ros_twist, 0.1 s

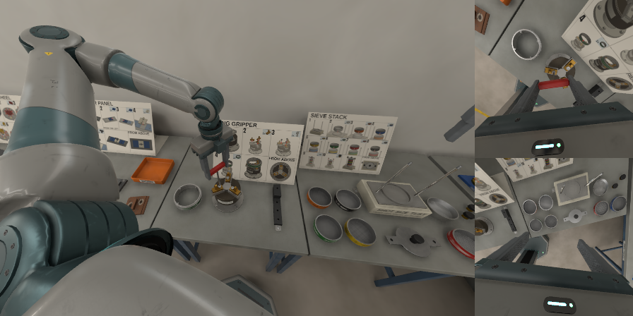R 583 -295 473, 0 0 -100, 0 -100 0, 128. L 415 290 227, 0 0 -100, 96 -27 0, 74. Base. Camera 126 40 681, 60 34 -72, 49 -87 0

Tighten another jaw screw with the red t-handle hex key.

right_twist: {linear: {x: 0.000, y: 0.000, z: 0.000}, angular: {x: 0.00, y: 0.00, z: 0.00}}
right_gripper: {position: 0.128}
left_twist: {linear: {x: 0.002, y: -0.001, z: -0.022}, angular: {x: 0.00, y: 0.00, z: -0.96}}
left_gripper: {position: 0.064}
cmd_vel: {linear: {x: 0.000, y: 0.000}, angular: {z: 0.00}}
